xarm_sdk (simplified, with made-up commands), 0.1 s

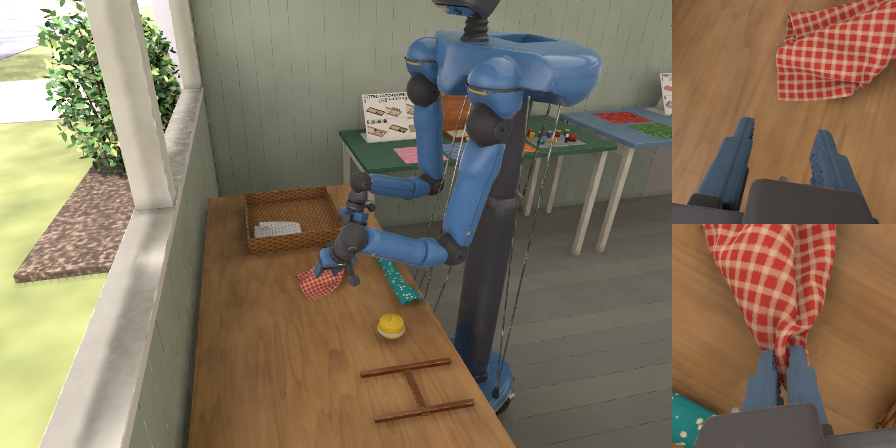R 371 -113 87, 25 18 -95, 63 -77 3, 10. L 501 135 150, 23 -55 -80, -97 -18 -16, 46. Base. Camera 714 1256 929, -19 -86 -48, -97 22 -2
right.set_servo_cartesian([371.1, -112.6, 86.8, 178.4, -18.0, 39.9])
right.set_gripper_position(94)
left.set_servo_cartesian([501.5, 134.7, 150.0, -169.0, -35.3, -85.7])
left.set_gripper_position(418)
base.move(0.0, 0.0, 0.0)

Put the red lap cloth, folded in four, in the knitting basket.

right.set_servo_cartesian([371.4, -112.5, 86.8, 178.3, -18.0, 39.9])
right.set_gripper_position(74)
left.set_servo_cartesian([508.3, 112.4, 130.4, -173.0, -27.9, -81.5])
left.set_gripper_position(373)
base.move(0.0, 0.1, 0.0)
